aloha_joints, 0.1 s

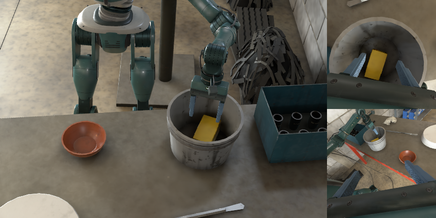R joints 81 60 -20 141 -71 85 37, 290 -131 437, 48 65 -59, 79 -62 -4, 110. L joints 64 42 -42 72 -120 95 0, 605 351 177, 27 -7 -96, -27 -96 -1, 75. Torso joints 445. Camera 1615 193 1257, -69 2 -72, -1 100 4
[1.120, 0.739, -0.729, 1.261, -2.089, 1.650, 0.004, 0.68, 1.413, 1.040, -0.343, 2.469, -1.233, 1.483, 0.646, 1.00, 0.445]

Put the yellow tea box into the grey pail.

[1.013, 0.795, -0.726, 1.305, -2.051, 1.575, -0.076, 0.80, 1.413, 1.039, -0.344, 2.469, -1.234, 1.484, 0.646, 1.00, 0.445]
